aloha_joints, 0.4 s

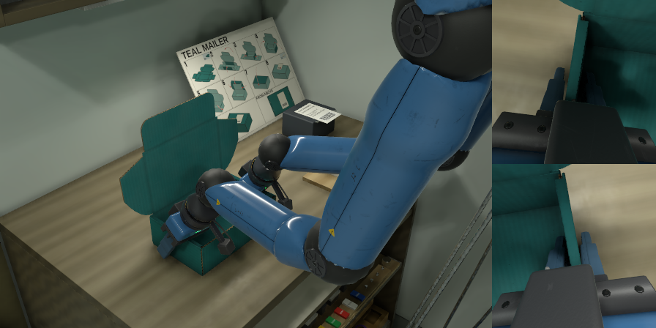R joints -22 13 71 -23 -60 29, 586 -91 24, 51 -16 -85, -5 -99 16, 21. L joints -14 11 73 -17 -56 16, 598 145 23, 53 13 -84, -3 -99 -17, 27. Torso joints 744. Base. Camera -90 706 774, 55 -65 -53, -77 -64 -1
[-0.240, 0.191, 1.272, -0.305, -0.972, 0.273, 0.29, -0.383, 0.225, 1.233, -0.397, -1.047, 0.515, 0.23, 0.744, 0.000, 0.000, 0.000]

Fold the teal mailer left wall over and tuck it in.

[-0.241, 0.197, 1.235, -0.324, -0.936, 0.286, 0.37, -0.392, 0.229, 1.215, -0.432, -1.029, 0.533, 0.38, 0.743, 0.000, 0.000, 0.000]
